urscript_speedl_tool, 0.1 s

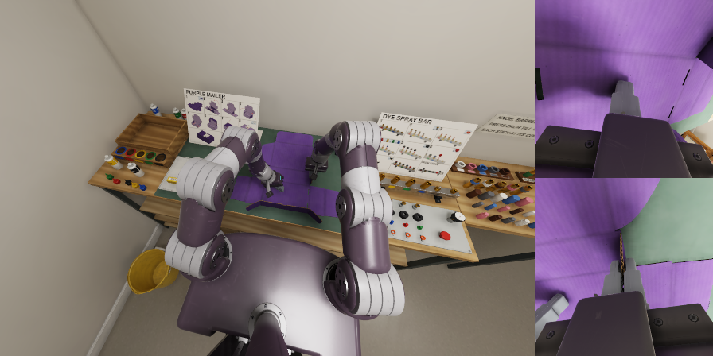R 225 765 496, 2 100 7, 99 -1 -15, 7. L 72 815 445, 50 87 2, 86 -49 -17, 0. Base. Camera 1683, 0 85 53, 100 0 0

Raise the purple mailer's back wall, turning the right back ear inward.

speedl(in_tool([-0.115, -0.002, -0.005, 0.00, 0.07, 0.02]), a=5) # right
rq_move(240) # right
speedl(in_tool([0.000, 0.000, 0.000, 0.00, 0.00, 0.00]), a=5) # left
rq_move(241) # left
set_base([0.000, 0.000, 0.00])
